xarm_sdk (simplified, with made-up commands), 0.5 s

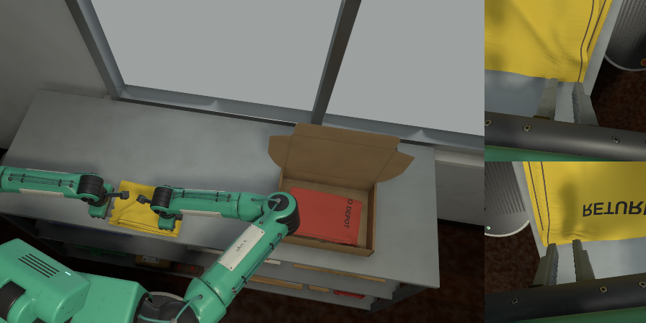R 437 -98 59, 0 1 -100, 100 1 0, 20. L 441 134 59, 1 0 -100, -100 -1 -1, 20. Base. Camera 9 -415 1457, 45 7 -89, 16 -99 0
right.set_servo_cartesian([437.2, -98.4, 58.5, 179.7, -0.5, 90.5])
right.set_gripper_position(155)
left.set_servo_cartesian([441.0, 134.3, 59.4, -179.6, -0.1, -89.5])
left.set_gripper_position(155)
base.move(0.0, 0.0, 0.0)

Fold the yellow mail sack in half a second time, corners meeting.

right.set_servo_cartesian([451.8, -96.9, 68.6, 179.7, -0.4, 90.5])
right.set_gripper_position(198)
left.set_servo_cartesian([454.7, 132.7, 68.9, -179.6, -0.1, -89.5])
left.set_gripper_position(202)
